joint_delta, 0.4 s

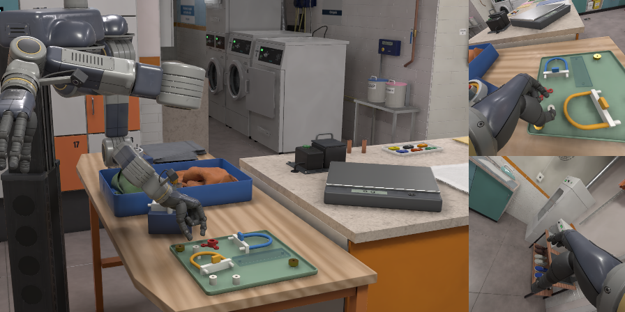R joints 36 90 75 123 -43 -85 -75, 83 -629 424, 0 -34 -94, 14 -93 34, 96, tips 15 -12 123, 21 106 124, 4 106 125, -13 107 122, -28 104 102. L joints -42 0 -27 89 -43 -86 125, 338 -42 62, 30 -30 -91, -70 -72 0, 18, tips 15 -24 124, 15 -70 125, 6 -44 74, -10 -40 66, -22 -39 60. Torso joints 706. Base. Camera 451 -1596 699, 0 97 -26, 100 1 1

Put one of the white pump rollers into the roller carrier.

L500500499480499514513501t500499500i500500500m500500500r500500500l500500500 B500500500
